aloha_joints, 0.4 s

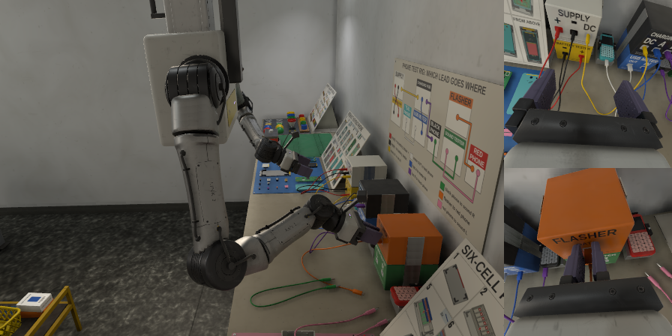R joints 3 28 -43 111 -32 -54 -116, 467 -161 138, 90 -1 -44, -1 -100 0, 15. L joints -3 62 -60 131 -46 -62 -83, 324 277 167, 90 -1 -43, -1 -100 0, 94. Torso joints 527. Base. Camera 219 -995 681, -8 93 -37, 100 6 -6
[-0.061, 1.089, -1.048, 2.283, -0.797, -1.089, -1.444, 0.99, 0.048, 0.483, -0.743, 1.936, -0.564, -0.943, -2.019, 0.16, 0.527, 0.000, 0.000, 0.000]

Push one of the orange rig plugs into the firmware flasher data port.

[-0.061, 1.090, -1.048, 2.284, -0.797, -1.089, -1.443, 0.99, 0.050, 0.482, -0.742, 1.932, -0.566, -0.938, -2.017, 0.32, 0.527, 0.000, 0.000, 0.000]
